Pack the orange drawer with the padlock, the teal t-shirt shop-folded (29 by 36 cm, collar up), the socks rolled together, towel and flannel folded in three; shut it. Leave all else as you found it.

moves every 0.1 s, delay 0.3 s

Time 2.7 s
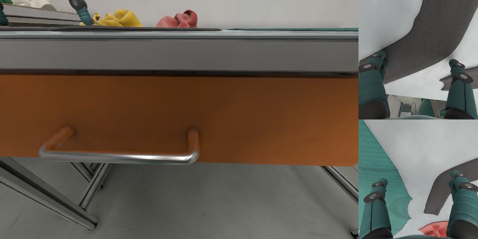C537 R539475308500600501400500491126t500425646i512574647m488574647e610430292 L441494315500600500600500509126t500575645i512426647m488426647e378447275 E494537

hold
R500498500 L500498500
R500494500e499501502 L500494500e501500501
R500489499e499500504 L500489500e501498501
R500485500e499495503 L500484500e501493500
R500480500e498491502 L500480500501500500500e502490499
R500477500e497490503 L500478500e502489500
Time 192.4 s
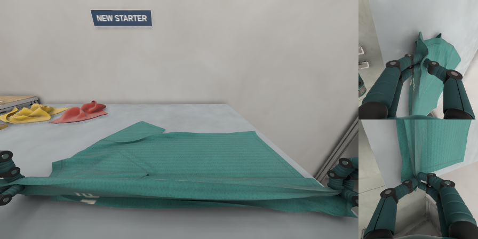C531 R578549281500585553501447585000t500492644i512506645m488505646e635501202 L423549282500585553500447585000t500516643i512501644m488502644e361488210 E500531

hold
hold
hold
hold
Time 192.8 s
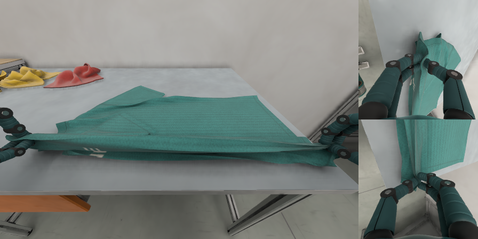C540 R578545283500585553500447585000t500492645i512506645m488505646e635497203 L423545284500585553500447585000t500516643i512501644m488502644e361484211 E500540

R500496503 L500495503e502508498
R500490506501500500500 L500490506501500500500e504517494
R501484510502500500500 L500485509502500500500e505521495
R501480512503500500500 L499480512503500501500e505516501
R500476515503500500500 L499476514503500501500e502505508
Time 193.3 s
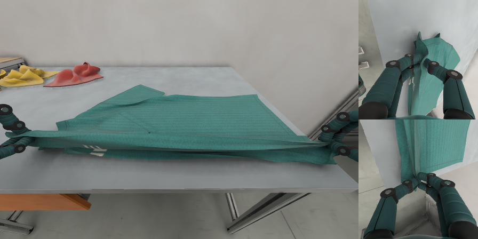C540 R578543284500584554501446584000t500492645i512506645m488505646e635497205 L423543285500584554500446584000t500516643i512501644m488502644e362488210 E500540

R500473516503500500500 L500473517504500500500
R500475517503500500500 L500475517503500500500
R500474517503500499500 L500474517503500500500
R500475518503500499500 L500475517503500500500
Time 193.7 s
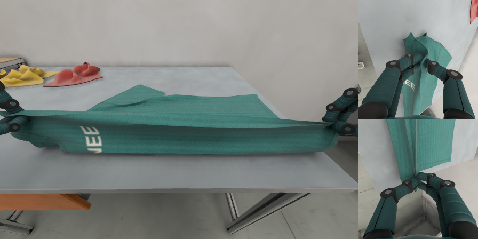C540 R578533290500582557501443582000t500492644i512506646m488505646e636493210 L423533291500582557500443582000t500516643i512501644m488502644e363490213 E500540

R500475518504500500500 L500475518503500500500
R500475518504500500500 L499475518503500500500
R501475518503500500500 L499475518504500500500
R500476518503500500500 L500476519504500500500
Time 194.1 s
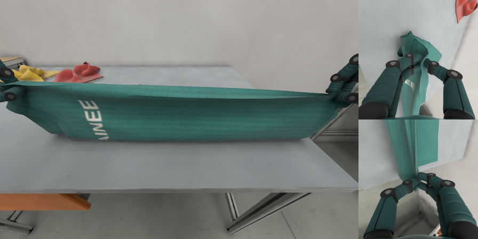C540 R578520299501578562500438578000t500492644i512506646m488505646e636490217 L423520300500579562501438579000t500516643i512501644m488502644e363487219 E500540

R500477519504500500500 L500476519504500500500
R500477520504500500500 L499477519504500500500
R500477520504500500500 L500477519504500500500
R500477520505500500500 L500477520505500500500
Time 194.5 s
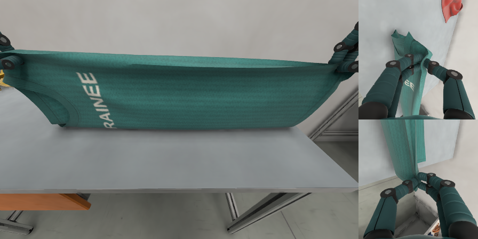C540 R578509308501575566500434575000t500492644i512506646m488505646e635487225 L423509308500575566501434575000t500516643i512501644m488502644e364485226 E500540

R500478520505500500500 L500478521505500500500
R500478521505500500500 L500478521504500500500
R500478521504500500500 L499478521504499500500
R500477522504499500500 L499477521505499499500
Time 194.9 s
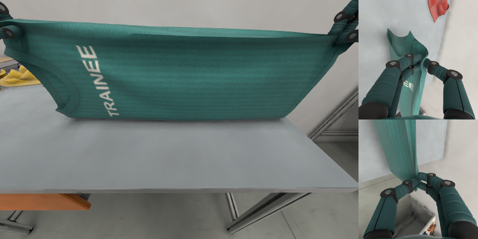C540 R578500316501571570500430571000t500492644i512506646m488505646e633485231 L423500317500571570501430571000t500516643i512501644m488502644e366483233 E500540

R500478522505499500500 L500478521505500499500
R500479521505500500500 L500478522504500500500
R500479522504500500500 L499478522504500500500
R500478523504500500500 L499478522505500500500
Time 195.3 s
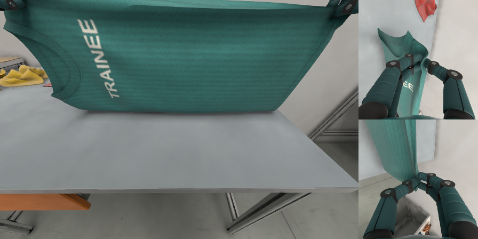C540 R578490326500567575500425567000t500492644i512506646m488505646e630483238 L423490326500567574500426567000t500516643i512501644m488502644e369481239 E500540

R500478522505500500500 L500479522505500500500
R500479522505500500500 L500479522505500500500
R500481521504500500500 L500480521505500500500
R500488513503500500500 L500488513
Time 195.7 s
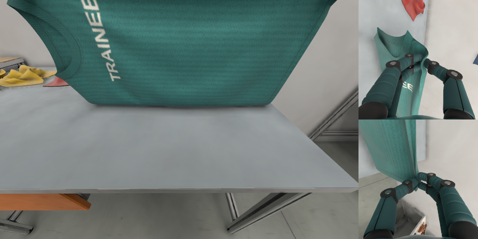C540 R578481335500562579500421562000t500492644i512506646m488505647e627480245 L423481336500562578501422562000t500516643i512501644m488502644e373479246 E500540

L499496504
hold
hold
hold
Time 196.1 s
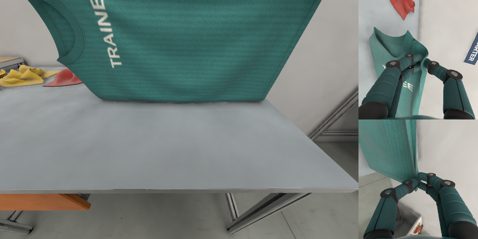C540 R578476341500559581500419559000t500492644i512506646m488505647e624479249 L423475342500559581501419559000t500516643i512501644m488502644e375477250 E500540

hold
hold
R500491510502500500500 L500491509502500500500
R500482519504500500500 L500482519504500500500
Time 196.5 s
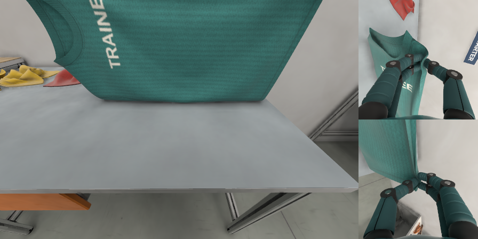C540 R578476341500558581500419558000t500492644i512506646m488505647e624479249 L423475342500559581501419559000t500516643i512501644m488502644e375477250 E500540

R500479523504500500500 L500479524504500499500
R500480523504500500500 L499480523504500499500
R500478523505500500500 L499479522505500500500
R500478522505500500500 L500478522505500500500
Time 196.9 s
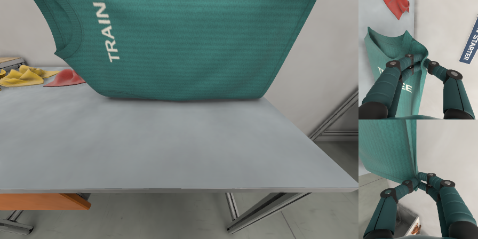C540 R579468349500554584500416554000t500492644i512506646m488505647e621477254 L423468350500555584500416555000t500516643i512501644m488502644e378475254 E500540

R500478522505500500500 L500477522505500500500
R500478523505500500500 L500478522505500500500
R500478523505500500500 L499478523505500500500
R499478522505500500500 L499478523505499500500
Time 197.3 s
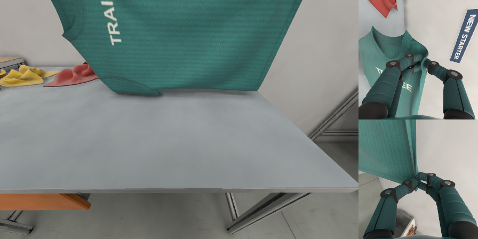C540 R579459360500549587500413549000t500492644i512506646m488505647e616474260 L423458360500549587501413549000t500516643i512502644m488502644e382472261 E500540

R500479522505500500500 L499478522505499500500
R500479523505501500500 L500479523505500500500
R500480523505501500500 L500480523506500499500
R500481524505500500500 L500481524506500499500
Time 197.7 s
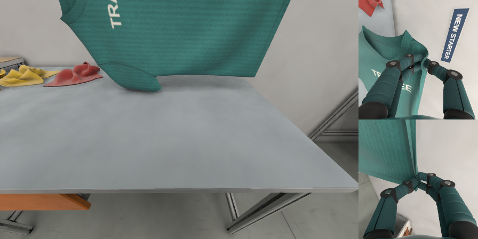C540 R579449370500542591500409542000t500492644i512506646m488505647e611470266 L423449371500543590501410543000t500516643i512502644m488502644e388468266 E500540

R500482524505500500500 L499482524505500500500
R500483525506500500500 L500483525505500500500
R500485525506500500500 L500485525505500500500
R500487526505500500500 L499486526505500500500
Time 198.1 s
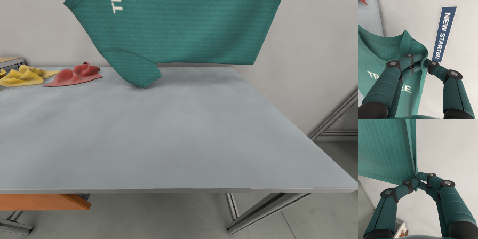C540 R579441379501537593500407537000t500492644i512506646m488505647e604465271 L423441380500537593500407537000t500516643i512502644m488502644e395464272 E500540

R499487526506500500500 L499487527506499500500
R500488527507500500500 L499489527507499500500
R501490528507501500500 L500490528507500500500
R500491529507501500500 L500490529507500499500
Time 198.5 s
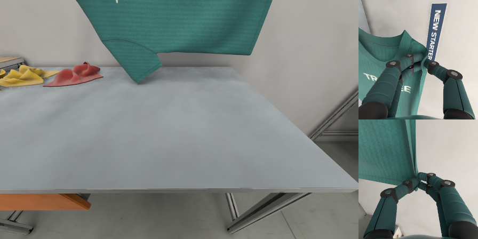C540 R579435391500529596500404529000t500492644i512506646m488505647e596460276 L423435392500530596501404530000t500516643i512502644m488502644e403459277 E500540

R499492529507500500500 L500492529507500499500
R499493526506500500500 L499494527506500500500
R500494520504500500500 L500495521505500500500
R500496513503500500500 L500497513
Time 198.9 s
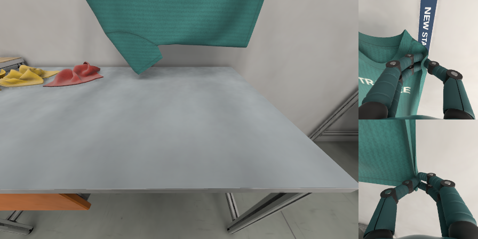C540 R579431404500520598500402520000t500492644i512506646m488505647e584454281 L423431405501520598500402520000t500516643i512502644m488502644e414453281 E500540

R500499506502501500500 L500499506502499500500
hold
hold
hold
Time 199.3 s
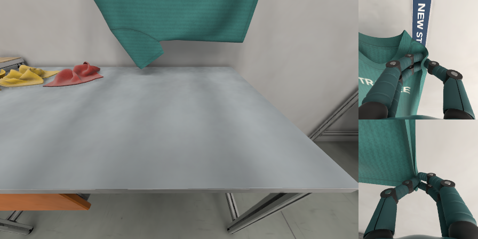C540 R579429410500515599500401515000t500492644i512506646m488505647e574445282 L423429411500515599501401515000t500516643i512502644m488502644e424446283 E500540

hold
hold
L499499500
hold
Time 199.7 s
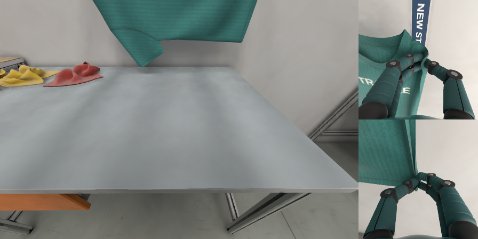C540 R579429410501515599500401515000t500492644i512506646m488505647e574445282 L423429411500515599501401515000t500516643i512502644m488502644e424446283 E500540

hold
hold
hold
hold
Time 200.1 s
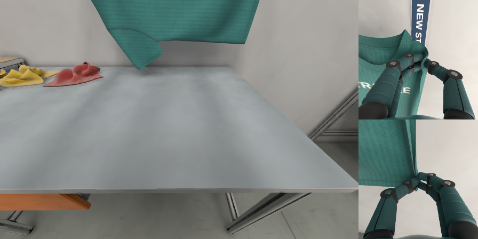C540 R579429410501515599500401515000t500492644i512506646m488505647e574445282 L423429411500515599501401515000t500516643i512502644m488502644e424446283 E500540

hold
hold
hold
hold
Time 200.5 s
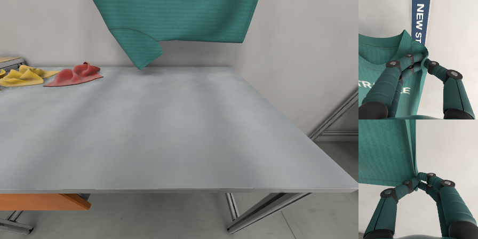C540 R579429410501515599500401515000t500492644i512506646m488505647e574445282 L423429411500515599501401515000t500516643i512502644m488502644e424446283 E500540

hold
hold
hold
hold
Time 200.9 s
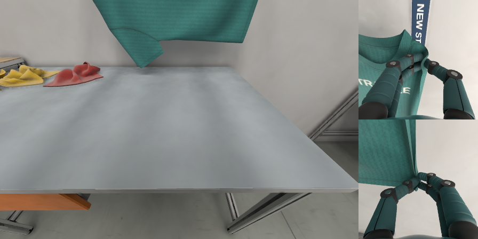C540 R579429410501515599500401515000t500492644i512506646m488505647e574445282 L423429411500515599501401515000t500516643i512502644m488502644e424446283 E500540

hold
hold
hold
hold
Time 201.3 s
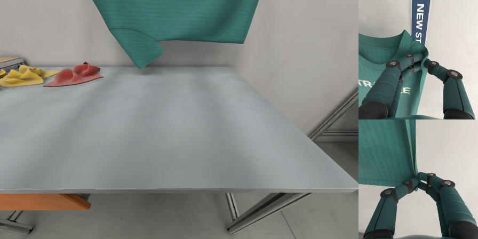C540 R579429410501515599500401515000t500492644i512506646m488505647e574445282 L423429411500515599501401515000t500516643i512502644m488502644e424446283 E500540

hold
hold
hold
hold
